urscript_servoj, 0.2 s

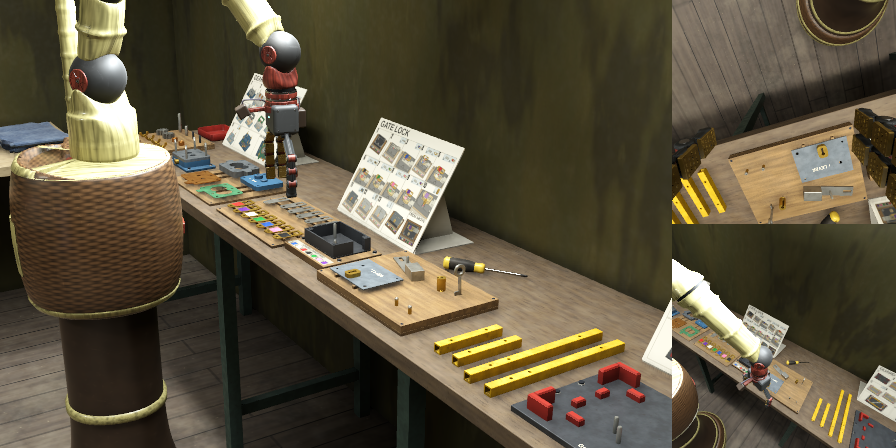R joints 46 12 22 106 0 40 -47, 382 -369 283, 0 0 -100, 0 100 0, 132. Torso joints 410. Base. Camera 31 -2050 801, 25 91 -33, 96 -27 -1
servoj([0.8114, 0.2151, 0.3848, 1.8431, 0.0014, 0.6966, -0.8125])
rq_move(0)
set_torso([0.410])
set_base([0.000, 0.000, 0.0000])

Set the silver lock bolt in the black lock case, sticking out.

servoj([0.8106, 0.2165, 0.3838, 1.8415, 0.0013, 0.6992, -0.8116])
